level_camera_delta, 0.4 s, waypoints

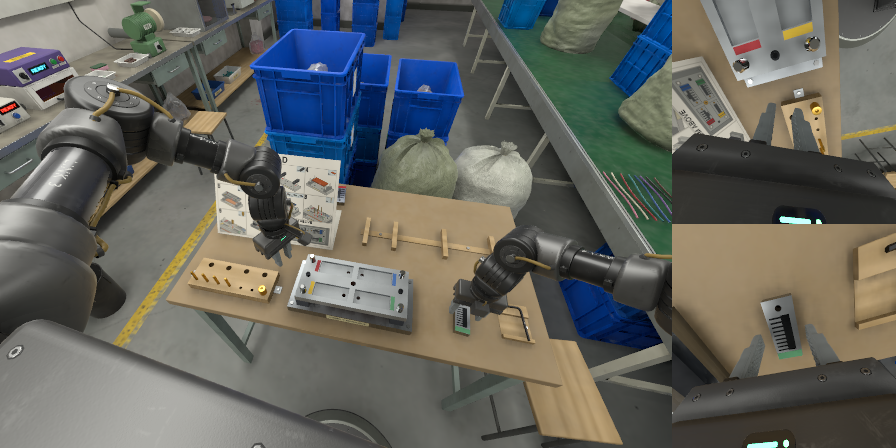R 355 719 302, 0 100 -1, 96 0 -30, 58. L -144 617 414, 0 100 0, -64 0 -77, 24. Base. Camera 759, 0 75 66, 100 0 0

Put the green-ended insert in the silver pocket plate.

R501519500500500500500 L500500500 B500500500
